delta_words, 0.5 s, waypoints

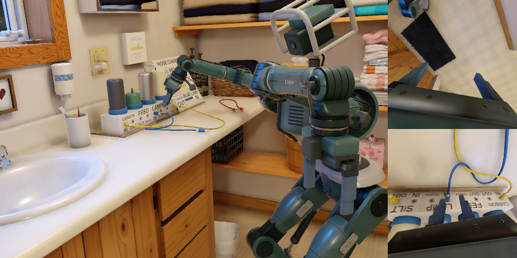R -149 341 1719, -49 87 11, -21 1 -98, 32. L 233 320 658, 0 100 0, 25 0 -97, 110. Base. Camera 442, -1 26 96, 100 5 0

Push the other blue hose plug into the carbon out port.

R right 33 up 11 near 28 ccw 34 L right 0
